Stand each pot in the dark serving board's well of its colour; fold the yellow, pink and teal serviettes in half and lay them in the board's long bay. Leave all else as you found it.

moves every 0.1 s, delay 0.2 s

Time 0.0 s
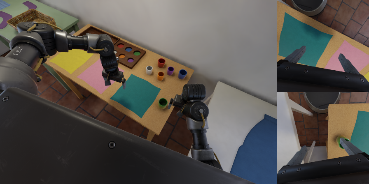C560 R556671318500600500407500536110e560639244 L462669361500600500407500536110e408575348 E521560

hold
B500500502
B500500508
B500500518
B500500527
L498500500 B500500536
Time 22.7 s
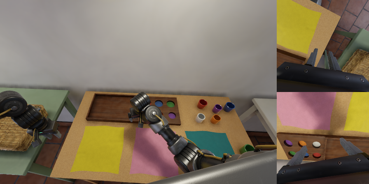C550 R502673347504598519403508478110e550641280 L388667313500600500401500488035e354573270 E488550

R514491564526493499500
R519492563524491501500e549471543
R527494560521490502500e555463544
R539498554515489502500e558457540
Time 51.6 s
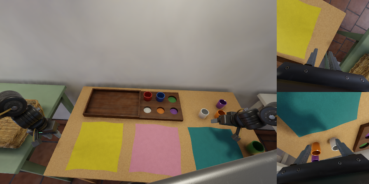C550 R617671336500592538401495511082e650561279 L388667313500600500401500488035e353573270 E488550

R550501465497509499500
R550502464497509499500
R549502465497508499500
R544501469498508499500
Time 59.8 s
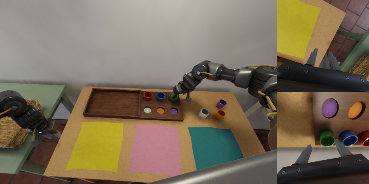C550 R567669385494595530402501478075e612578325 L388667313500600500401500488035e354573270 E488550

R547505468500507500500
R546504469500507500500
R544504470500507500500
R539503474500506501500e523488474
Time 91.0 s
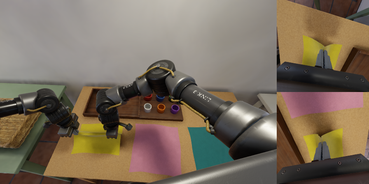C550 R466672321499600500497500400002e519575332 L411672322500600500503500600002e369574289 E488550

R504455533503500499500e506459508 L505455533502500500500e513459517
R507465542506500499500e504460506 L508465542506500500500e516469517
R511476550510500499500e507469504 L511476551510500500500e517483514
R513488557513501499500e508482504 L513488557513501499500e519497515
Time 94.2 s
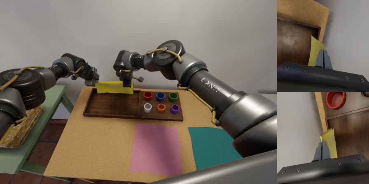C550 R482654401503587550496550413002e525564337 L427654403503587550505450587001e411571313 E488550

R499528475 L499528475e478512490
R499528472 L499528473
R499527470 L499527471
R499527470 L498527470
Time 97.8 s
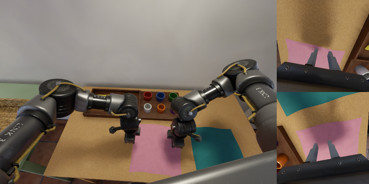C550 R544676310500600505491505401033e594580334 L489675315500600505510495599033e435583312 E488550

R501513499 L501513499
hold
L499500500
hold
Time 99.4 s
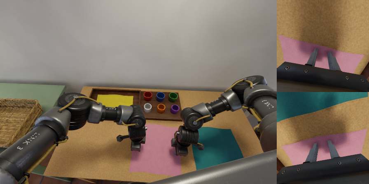C550 R551691304498600500490500400033e602590326 L495691309499600500510500600033e442593308 E488550

L500503500
hold
R500503500500500501500
hold
hold
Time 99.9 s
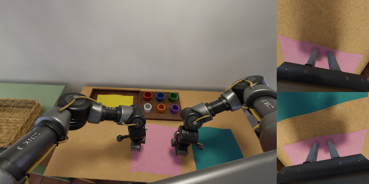C550 R551691304498600500490500400033e602590326 L495691310499600500510500600033e442593308 E488550

R499503500500500500492 L500503500500500500492
hold
hold
L500503500499500500492
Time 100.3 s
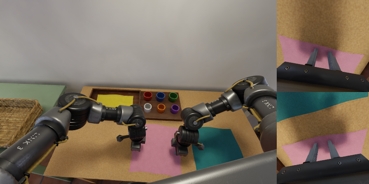C550 R551691304498600500490500400033e602590326 L495691310499600500510500600033e442593308 E488550

hold
R500502500 L499503500500500500492
R500502500500500501492
L499503499500500500494
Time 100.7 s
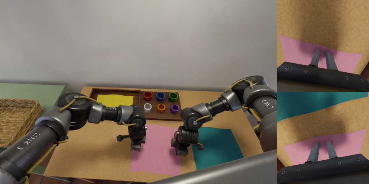C550 R550691304498600500490500400026e602590326 L495691310499600500510500600016e443593308 E488550

R500503501500500500492
L500503500499500500496
R500503501500500500495
L499503500500500500497
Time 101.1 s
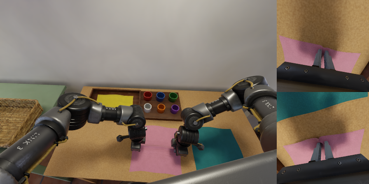C550 R550691304498600500490500400013e602590326 L495691310499600500510500600006e442593308 E488550

R500502501500500500497
hold
R500503501500500500497
L499504500499500500497
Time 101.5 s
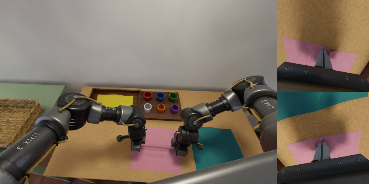C550 R550691304498600500491500400002e602590326 L495691309500600500510500600002e442593308 E488550

hold
hold
R501496504 L500496503
R501487508 L500487507
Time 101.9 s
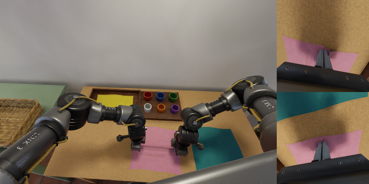C550 R550691304498600500491500400002e602590326 L495691310500600500510500600001e442593308 E488550

R501472513 L501473514
R501461517 L501461518
R501453521 L501453521
R501450523e503457512 L501449522e501457514
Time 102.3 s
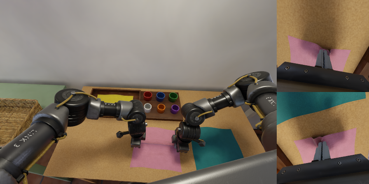C550 R550684307497600500491500400002e603586327 L496684313500600500510500600001e441589309 E488550

R501448524e503454510 L501448523e502450514
R501448524e505454507 L502447524e506445513
R501449523e506457503 L502449523e505448509
R499449524e504457502 L500448525501500500500e501457506
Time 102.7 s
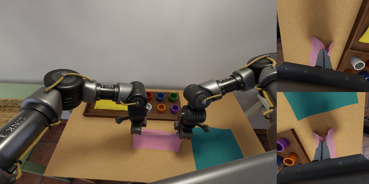C550 R551664317497600500491500400002e605570331 L496664322500600500510500600001e441573315 E488550

R492454528502500500500e496461505 L492454528502500500500
R483462533504500499500 L482462533504500500500
R470475538506500499500e468473515 L470476537506499500500
R461488541508499499500e455478519 L461488539508499499500
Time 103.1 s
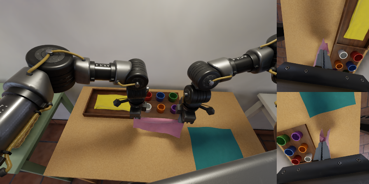C550 R550646326497600501490501400002e606553333 L495646331499600501510499599001e440556317 E488550

R456497541509499499500 L456497539509499499500
R455499541510499499500 L455500538509499499500
R456500539510499499500 L456501537510499500500
R457500539510499499500 L457500537510499500500
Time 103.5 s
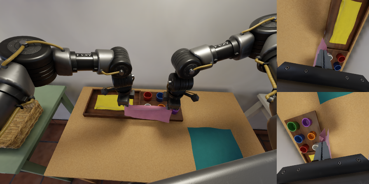C550 R534640343499599512491512401002e591544339 L480640348500599512509488599001e429550317 E488550

R457500539510500499500e452502508 L457500537510499499500
R457501539510500500500e455500505 L456500537510499499500
R455500539511499500500 L455500537510499499500
R456499539511499499500 L455499538510499499500
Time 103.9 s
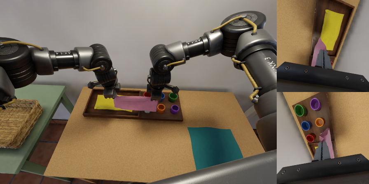C550 R517639359501597525492525403002e572545344 L462640363501597525507475597001e415549316 E488550

R456499539510499499500 L456499538510499499500e475500493
R456500540510499499500 L456500537510499499500
R457501540510499499500 L458500537510500499500
R460504538510500499500 L460503536509500500500
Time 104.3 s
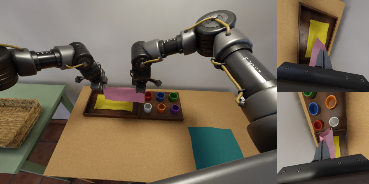C550 R499639375501593537494537407002e554545344 L445639378502593538506462592001e404551313 E488550

R468510537508500499500 L467510535508499500500
R478519534506500499500 L477518533506499500500
R489525530504499500500 L489525528
R497528525 L498526524
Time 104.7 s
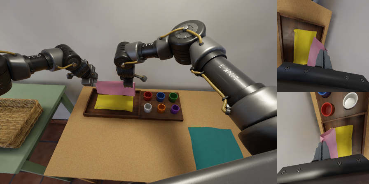C550 R485641390503588547495548412002e536550342 L430642392502588548505452588001e399554311 E488550

R502525519 L502523518
R503520513 L502518513
R501511507 L501510507
L501504502
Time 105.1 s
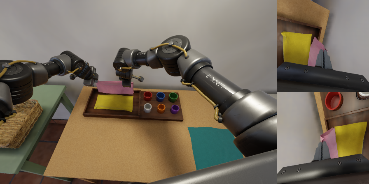C550 R482651399502587550496550413002e528560338 L427651401502587549505451587001e407564313 E488550

hold
hold
hold
hold
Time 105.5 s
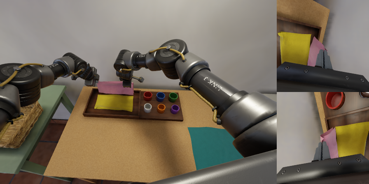C550 R482653400502587550496550413002e527563338 L428653403502587549505451587001e411567314 E488550

hold
hold
hold
hold
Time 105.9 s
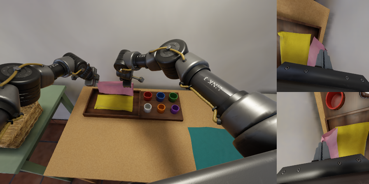C550 R482653400502587550496550413002e527563338 L428653403502587549505451587001e411567314 E488550

hold
hold
hold
hold
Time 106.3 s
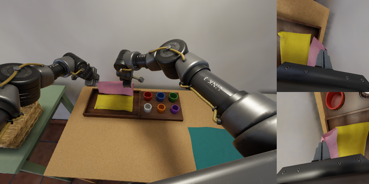C550 R482653400502587550496550413002e527563338 L428653403502587549505451587001e411567314 E488550

hold
hold
hold
R500507496 L500506496
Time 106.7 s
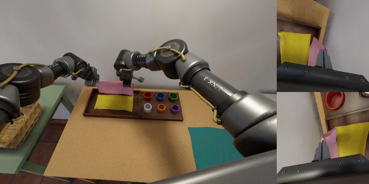C550 R482653400502587550496550413002e527563338 L428653403502587549505451587001e411567314 E488550

R500515491 L500514492
R499523485 L499523485501500499500
R499526481 L498526481
R498528475 L498529475e480512492
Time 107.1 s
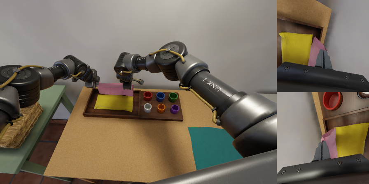C550 R482656399502587550496550413002e527565338 L428656401502587549505451587001e410568313 E488550

R498528472 L499527472e482510493
R499527470 L499527470
R499526470 L499525470
R498526470 L498526470
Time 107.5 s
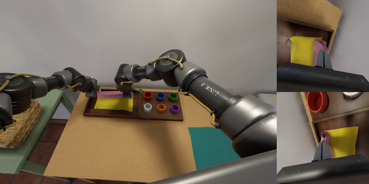C550 R482668388502587550496550413002e528571337 L427668391502586550504450586001e402573310 E488550

R498526470 L498526470
R498526470e495516493 L498526470
R499525471 L498525471
R499520476 L499521476
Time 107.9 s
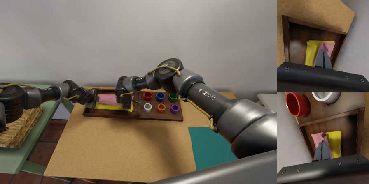C550 R481678376502587550496550413002e528578335 L426678379502586550504450586001e395578305 E488550

R499516482500500500513 L499516482500500500514
R499508491 L500508491
hold
hold
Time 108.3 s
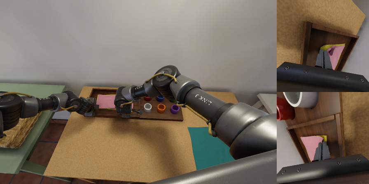C550 R481685368502587550496550414002e526584332 L426685371503586550504450586001e391583302 E488550

R500499499500500500504 L500499500499500500504
R500492497499500500500 L500492496
R500484493498500500507 L500485492498500500507e493485502
R500475489496500500500 L500475488496500500500
